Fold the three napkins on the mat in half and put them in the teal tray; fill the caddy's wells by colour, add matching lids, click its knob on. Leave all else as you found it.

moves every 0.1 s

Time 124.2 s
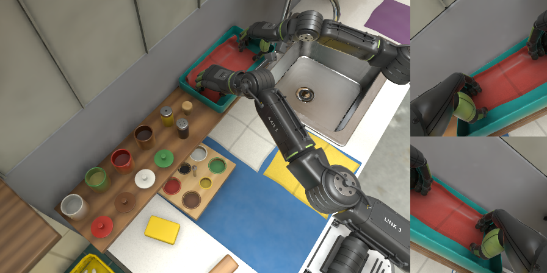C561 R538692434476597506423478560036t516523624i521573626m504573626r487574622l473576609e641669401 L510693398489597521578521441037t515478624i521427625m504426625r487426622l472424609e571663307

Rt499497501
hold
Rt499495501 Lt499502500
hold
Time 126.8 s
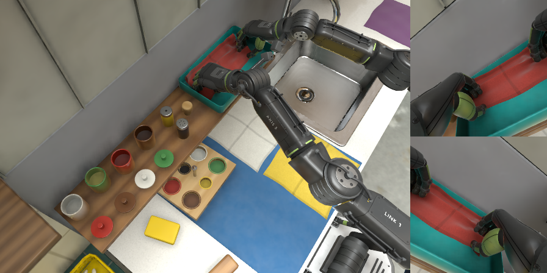C561 R535692437475597507423476559019t516529624i521562626m504563626r487564622l472568609e637668394 L507693401487597522577524441023t515471624i521433625m504435625r487435622l473431610e574665312

R502501499t499504500i500493499m500494500r500494500l500495500 Lt500496500i500504500m500505500r500506500l500505500
Rt499504500i500492499m500494500r500494500l500494500 Li500504500m500505500r500506500l500506500
Rt499504500i500493500m500494500r500494500l500494500 Lt500497500i500504500m500505500r500506500l500506500
Rt500504500i500495500m500494500r500494500l500494500 Lt500496500i500504500m500505500r500506500l500506500
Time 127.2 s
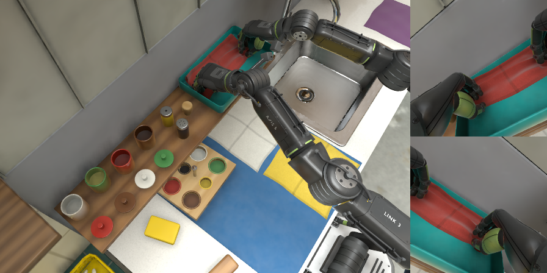C561 R534693437475597507423476559006t515534624i521554626m504556626r487556622l472561609e637668394 L507693401487597522577524441013t515467624i521438625m504441625r487443622l472438610e574665312

Rt500505500i500493498m500494499r500494500l500494500 Li500504500m500505500r500506500l500506500
Rt500505500m500493499r500494499l500494500 L502499498t499496500i500504500m500505500r500506500l500506500
Rt500505500m500494499r501494499l501494500 Lt499496500i500504500m500505500r500506500l500506500
Rt500506500l501494500 Lt500496500i500504500m500505500l500506500
